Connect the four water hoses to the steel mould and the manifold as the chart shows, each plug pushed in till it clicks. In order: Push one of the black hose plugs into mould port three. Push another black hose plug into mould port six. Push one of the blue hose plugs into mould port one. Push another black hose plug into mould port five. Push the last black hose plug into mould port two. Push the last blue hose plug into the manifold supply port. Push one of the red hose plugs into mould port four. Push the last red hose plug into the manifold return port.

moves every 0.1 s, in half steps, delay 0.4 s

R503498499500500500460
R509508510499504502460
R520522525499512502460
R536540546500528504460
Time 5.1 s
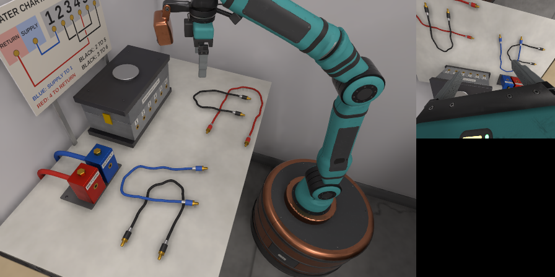C549 R500605414500600500510500401110

R548554564501546509470
R553566574502560511500
R555570579503570514500
R555570579505576515500
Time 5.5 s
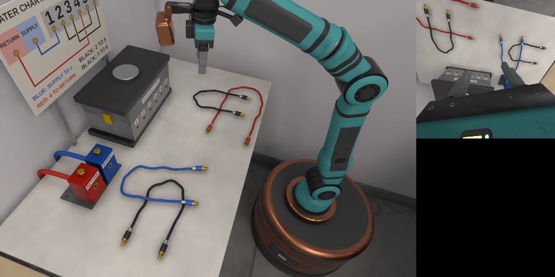C549 R502607416500600500506500400060

R554568577507578516500
R553564574509578514500
R550562571510578513500
R548558570511578511500
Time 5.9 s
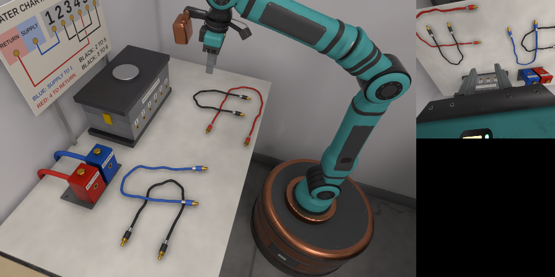C549 R510618429494600502472500404040

R548558570513578510500
R550556569514578508500
R551556567515578506500
R551554567515578506500
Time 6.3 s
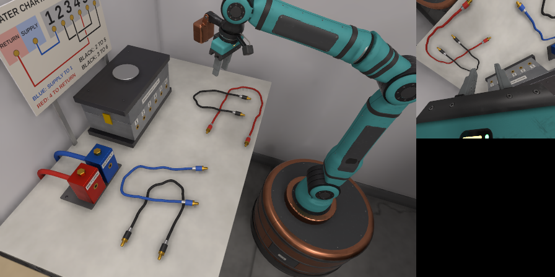C549 R518630441489599510432500426040

R549554567516578504500
R551554567516578502500
R552554565518578498500
R552554564516578498500
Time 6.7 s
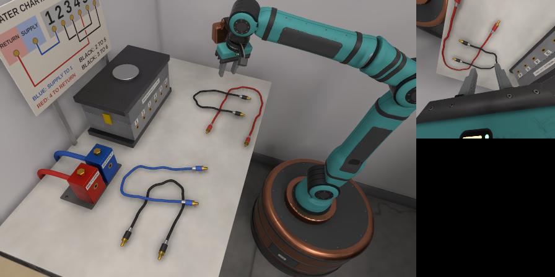C549 R526640453491597522407500464040

R554554564517578496500
R554554564516578493500
R557554563516578493500
R557556563514578491500
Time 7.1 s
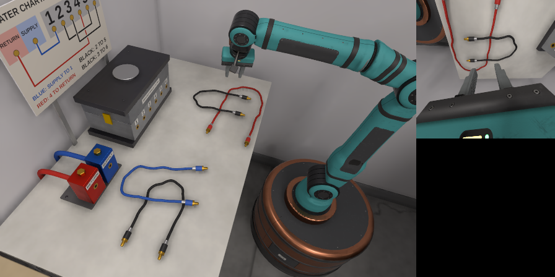C549 R534649464503595532400500508040

R559560564513578490500
R557566563511578487500
R556570561510578487500
R554580555510578487500
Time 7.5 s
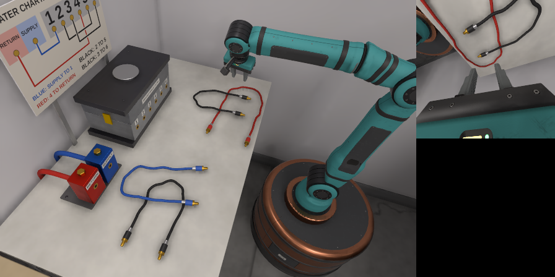C549 R543659475520592534414500551040

R548586549508574486500
R539588537505566487500
R529586524503556488500
R519574512501542492500
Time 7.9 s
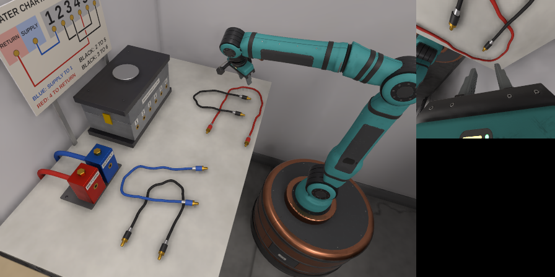C549 R553671485540588526446500584040

R510560502500528494500
R504538500501514496500
R503520499
R503506499
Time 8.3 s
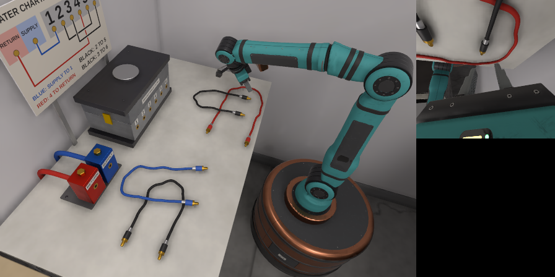C549 R559686492553584510480500598040

hold
hold
hold
hold
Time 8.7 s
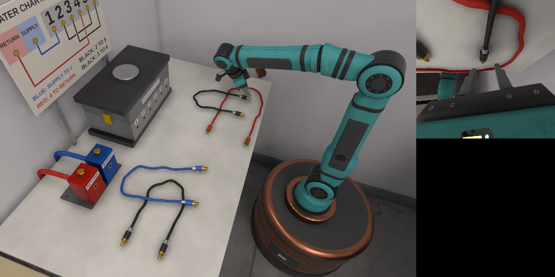C549 R559693492556583506489500599040

R503496497
hold
hold
hold
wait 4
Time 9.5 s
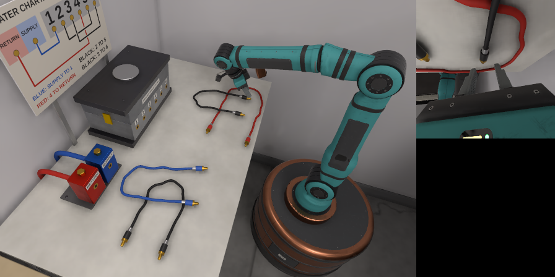C549 R560693492556583506489500599040

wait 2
R501502498501502492500
R498508499501504481500
R496516500503508471500
R496518500502508467500
R496520499503508471500
R498522499502506477500
R501526498
R501528498
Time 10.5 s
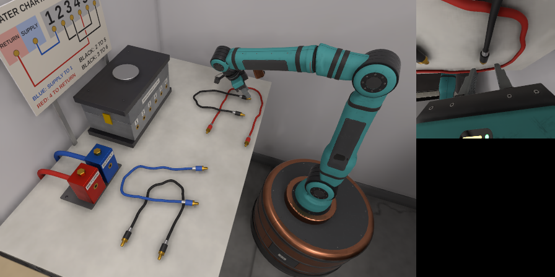C549 R559694492562578505491500600040

R503520499499500497500
hold
hold
hold
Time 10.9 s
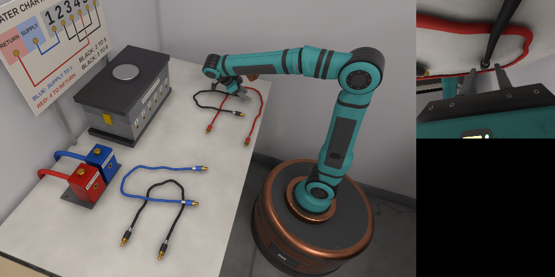C549 R558698492573568504495500600040

R503500499499500502460
hold
hold
hold
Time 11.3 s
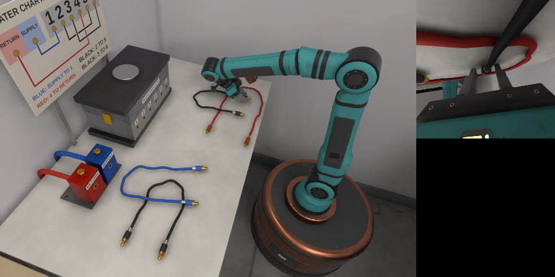C549 R558701492574567503495500600040

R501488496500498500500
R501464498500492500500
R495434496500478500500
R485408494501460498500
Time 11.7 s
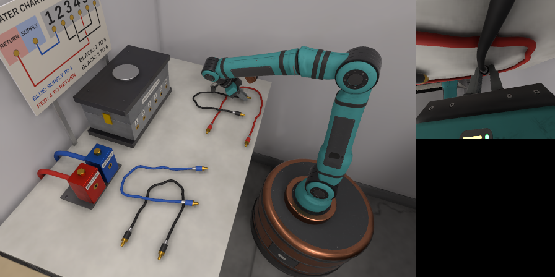C549 R558701492574567503495500600018

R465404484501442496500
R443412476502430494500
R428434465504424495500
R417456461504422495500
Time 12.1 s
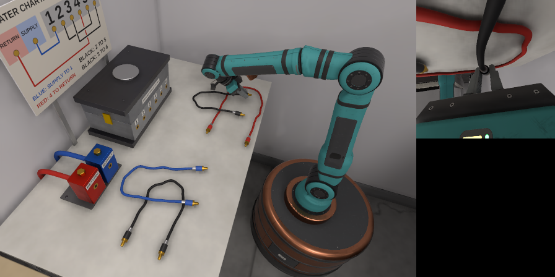C549 R558694492574567508488500599019

R414472458503422497500
R412486457503422497500
R412492457505422498500
R412496457505422498500
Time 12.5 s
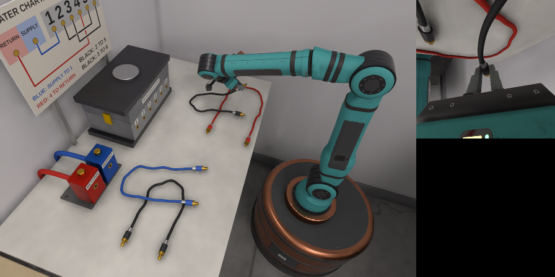C549 R548681488566565537451500587018

R412498455504422500500
R412498455504420500500
R413498453504420501500
R413498453504420501500
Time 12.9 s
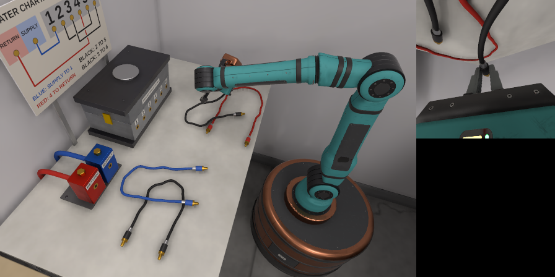C549 R533679481545562564418501557018

R410498450504420501500
R411500448506420502500
R410498445505420504500
R409498443505420504500
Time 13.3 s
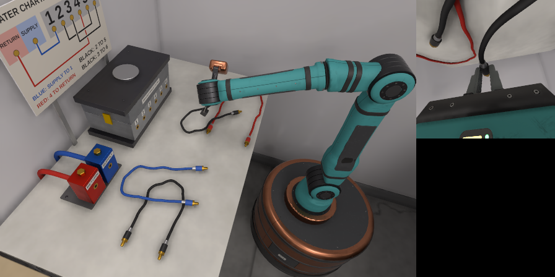C549 R518678474512560579401501515018

R407498440503420503500
R406498438502420505500
R403500434502420505500
R400504431502420507500
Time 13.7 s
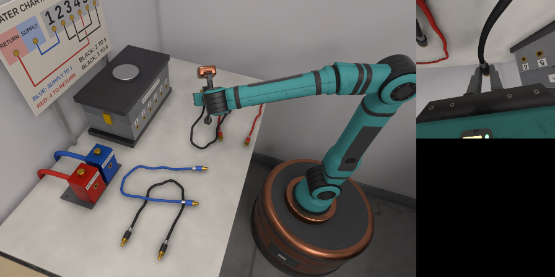C549 R502678465476558578405501470018

R398512432502422507500
R398522436502426507500
R406532455500438506500
R420540479500454504500
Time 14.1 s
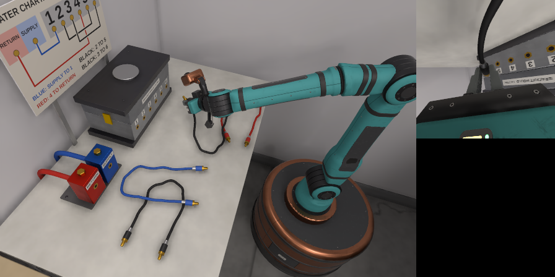C549 R486678454443555560428501431018

R435536500499472504500
R448524512
R464512514
R482502508
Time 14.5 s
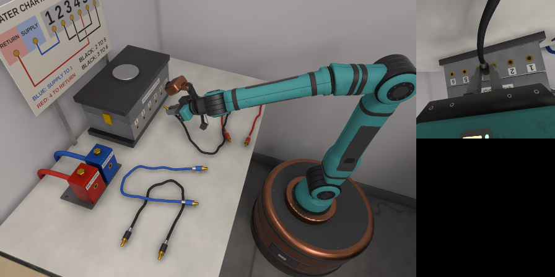C549 R469683445422553534461501408018

hold
R500496500
hold
hold
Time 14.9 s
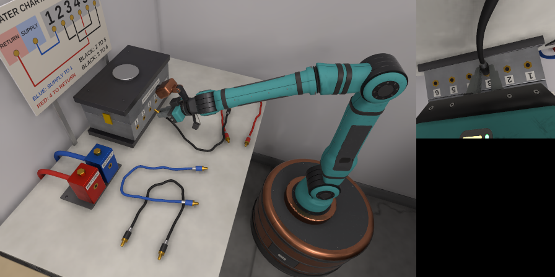C549 R461687446419553526469500405018

hold
hold
hold
hold
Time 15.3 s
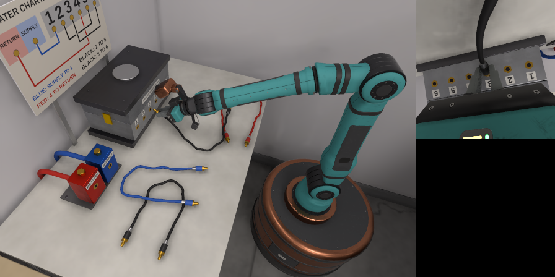C549 R460687446419552527469500405018

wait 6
R492498503500500496500
R484500507497500490500
R480502507
R483502506
R488498504
R492496503
R495492502
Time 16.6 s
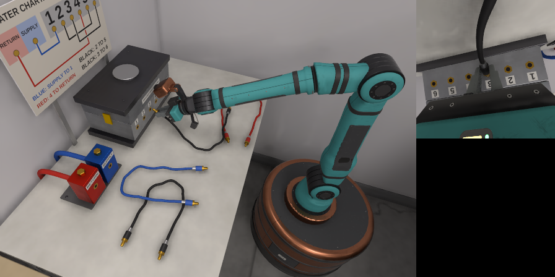C549 R459687447420554526469500405018

R497488501
R497484501
R497480501
R497476503
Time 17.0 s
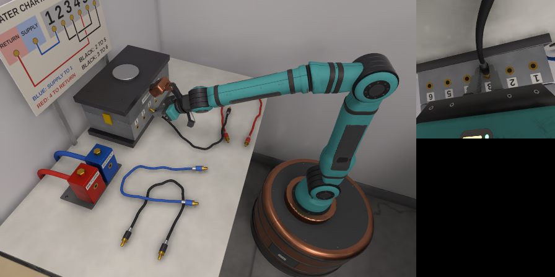C549 R456688448422556526469500405018

R495474502
R495476502
hold
R495488502
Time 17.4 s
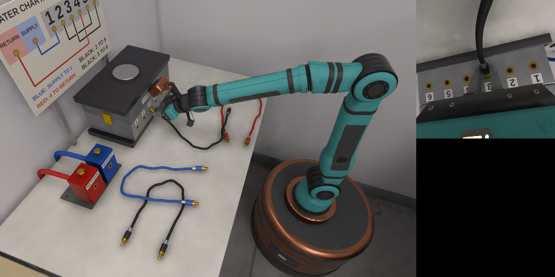C549 R456688448423558526469500405018

hold
hold
hold
hold
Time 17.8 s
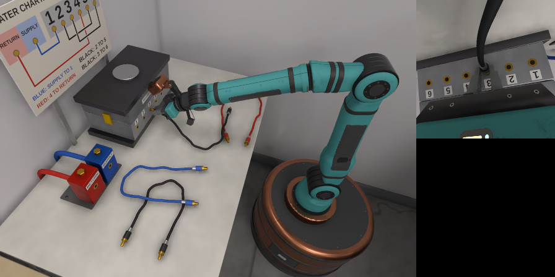C549 R456686448423558526469500405018

hold
hold
hold
hold
